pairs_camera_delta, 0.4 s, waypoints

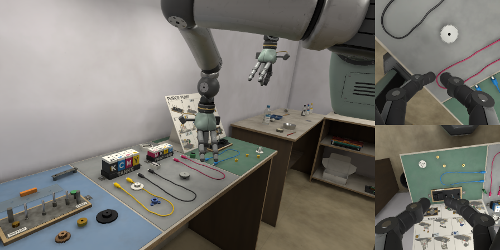R 359 -202 1055, -8 96 26, -66 15 -74, 20, tips 0 -20 145, 23 103 129, 0 18 147, -23 103 129. L 54 94 832, -8 96 26, -16 -27 95, 6, tips 0 13 145, 23 -102 129, 0 -10 146, -23 -102 129. Base. Camera 427, 7 -96 -26

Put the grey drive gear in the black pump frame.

R: position x=+0 y=+0 z=+0 grip=+1 thumb thumb_x=+0 thumb_y=-1 thumb_z=+0 index index_x=+0 index_y=+0 index_z=+0 middle middle_x=+0 middle_y=+0 middle_z=+0 ring ring_x=+0 ring_y=+0 ring_z=+0 | L: position x=-15 y=+9 z=+7 rotation rx=+0.0 ry=-1.1 rz=-0.3 grip=+27 thumb thumb_x=+0 thumb_y=+14 thumb_z=+0 index index_x=+0 index_y=+0 index_z=+0 middle middle_x=+0 middle_y=-15 middle_z=+0 ring ring_x=+0 ring_y=+0 ring_z=+0
